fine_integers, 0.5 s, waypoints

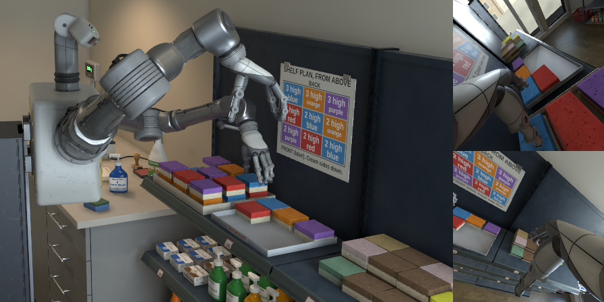R 465 -313 417, 0 0 -100, 100 0 0, 104, tips 9 -10 133, 25 112 135, 7 113 135, -11 113 131. L 661 203 104, 4 0 -100, -16 99 -1, 104, tips 8 12 132, 25 -114 134, 7 -115 135, -11 -115 130. Base. Camera -84 -1800 733, 30 92 -25, 95 -30 3
46519,-31346,41684,-22203,-22206,11,10370,876,-997,13307,2490,11224,13492,653,11268,13535,-1139,11307,13135,66096,20259,10361,-2458,30918,-33,10370,845,1244,13213,2499,-11438,13416,657,-11475,13451,-1118,-11493,13042,0,0,0

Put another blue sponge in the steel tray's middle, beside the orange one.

46540,-31324,41684,-22205,-22204,20,10370,877,-993,13308,2491,11221,13493,655,11266,13535,-1140,11305,13136,67087,26960,10759,-2293,30892,1,10370,811,1235,13213,2492,-11422,13425,662,-11478,13461,-1115,-11512,13037,5,4,2
